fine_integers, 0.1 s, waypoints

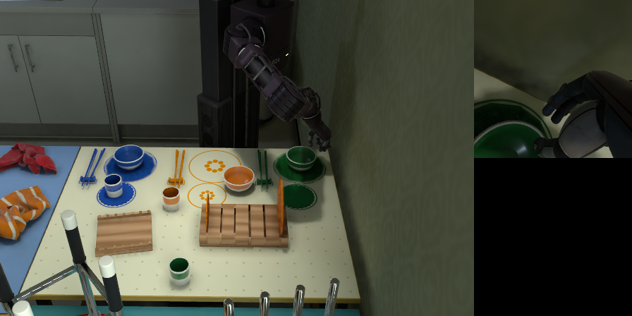R 318 -25 103, -20 -9 -98, 89 41 -22, 24, tips 12 21 104, 20 57 105, 5 58 105, -8 34 55, -18 33 50. Base. Camera 1057 -1333 1177, -51 61 -61, 76 65 1
31772,-2547,10305,-16181,-25294,2778,2414,1232,2076,10426,2013,5739,10499,536,5761,10538,-800,3421,5510,-1787,3299,4984,0,0,0

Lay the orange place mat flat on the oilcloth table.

31729,-2600,10363,-16177,-25292,2770,2513,1229,2093,10425,2020,5790,10474,539,5754,10541,-802,3429,5534,-1772,3301,4999,-202,-198,0
